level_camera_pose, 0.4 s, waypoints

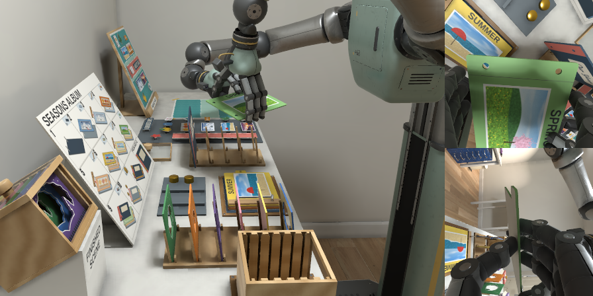R 57 259 1131, 62 1 -78, 1 -100 0, 0, tips 0 -9 143, 23 6 146, 0 5 146, -23 4 146. L 35 266 1028, -11 98 18, -68 -21 70, 123, tips 0 71 145, 23 -70 147, 0 -69 147, -23 -69 147. Base. Camera 471, 0 35 94, 100 -1 0
R514565533562501422501400500000t500500500i500500500m500500500r500500500 L509567507489598518432479570123t500500500i500500500m500500500r500500500 B500500500

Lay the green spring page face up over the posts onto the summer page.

R514565533563501422501400500000t500523487i500482489m500485493r500481490 L509567507489598518432480571101t500485504i500511502m500510502r500510502
